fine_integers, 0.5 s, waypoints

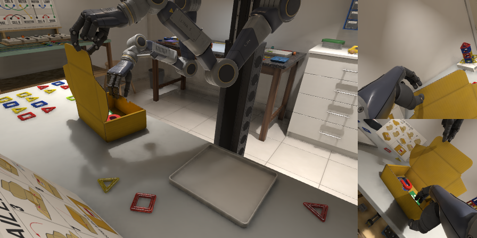R 475 -190 865, 24 10 -97, 90 35 26, 52, tips 15 13 124, 23 80 125, 6 80 125, -10 40 66, -21 39 59. L 643 -76 1084, 44 -27 -86, -88 6 -47, 19, tips 15 -29 124, 24 -63 126, 6 -64 125, -10 -40 66, -21 -38 59. Base. Camera 926 555 1209, -64 -60 -47, -70 72 3
47478,-18966,86545,16780,24584,3277,5151,1506,1340,12436,2337,7998,12526,644,7982,12513,-985,4011,6645,-2088,3944,5934,64266,-7573,108389,-19045,21701,-7638,1924,1505,-2915,12404,2356,-6324,12553,598,-6355,12535,-976,-4005,6576,-2149,-3846,5929,0,0,0

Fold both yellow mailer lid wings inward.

46912,-18957,85545,16805,24577,3218,5146,1518,1327,12436,2335,7988,12526,648,7987,12508,-1001,3968,6598,-2140,3946,5937,64266,-7573,107589,-19045,21704,-7642,799,1459,-3497,12499,2408,-5587,12544,599,-5662,12560,-976,-4006,6676,-2095,-3856,5955,-47,70,4
